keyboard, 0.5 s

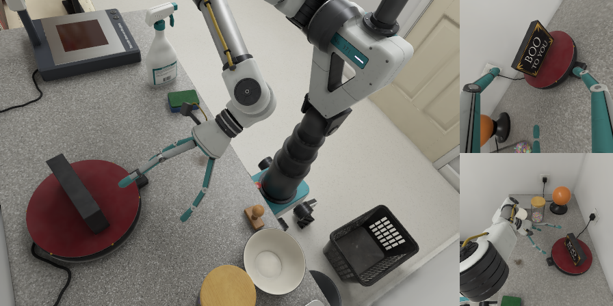R -81 595 291, -67 61 -41, 50 79 35, 175, tips 0 -96 200, 83 48 200, -83 48 200. Camera 735, 12 83 55, 99 -14 0

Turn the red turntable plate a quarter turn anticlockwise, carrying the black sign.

> a5 f2 s1 k1 l1
